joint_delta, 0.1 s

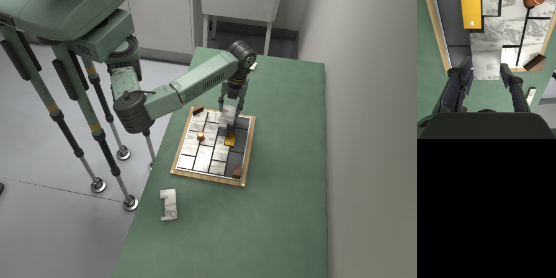R joints 52 109 -76 111 -64 99 -42, 634 48 86, -9 -3 -100, -96 -25 10, 49. Torso joints 591. Base. Camera 900 -680 942, -26 54 -80, 90 44 0

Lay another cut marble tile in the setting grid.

R500498497503497497502491 B500500500
